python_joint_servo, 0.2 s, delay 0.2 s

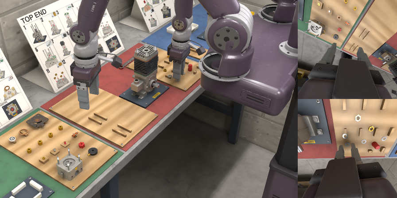R joints -10 52 34 94 -2 0 2, 379 -133 905, 0 0 -100, 17 -99 0, 25. L joints 19 32 32 92 0 23 1, 423 317 1034, 0 0 -100, 34 -94 0, 68. Torso joints 901. Base. Camera -291 1036 1771, 46 -66 -59, -82 -58 2
right.servo_j([-0.174, 0.906, 0.588, 1.645, -0.028, 0.001, 0.032])
right.gripper.move(0.025)
left.servo_j([0.340, 0.566, 0.563, 1.610, 0.000, 0.397, 0.012])
left.gripper.move(0.068)
torso.move(0.901)
base.move(0.000, 0.000, 0.000)

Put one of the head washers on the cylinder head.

right.servo_j([-0.171, 0.917, 0.655, 1.562, -0.025, 0.006, 0.026])
left.servo_j([0.341, 0.578, 0.529, 1.635, 0.001, 0.394, 0.010])
torso.move(0.899)
